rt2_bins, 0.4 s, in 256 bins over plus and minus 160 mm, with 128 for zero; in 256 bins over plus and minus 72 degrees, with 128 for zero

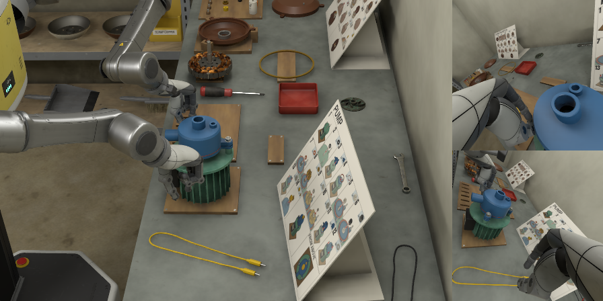R 583 -328 225, 0 0 -100, 71 70 0, 9, tips 16 32 134, 17 69 136, 7 47 81, -11 44 71. L 555 14 170, 10 -7 -99, -53 -85 1, 0, tips 17 -40 133, 17 -63 134, 7 -47 75, -11 -44 66. Base. Camera 798 -1569 1246, -7 80 -59, 100 6 -4

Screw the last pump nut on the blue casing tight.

0 128 128 128 128 128 128 232 128 128 128 128 128 128 128 128 128 128 128 128 129 128 128 128 127 54 255 127 134 132 127 122 133 128 128 124 128 127 124 128 128 128
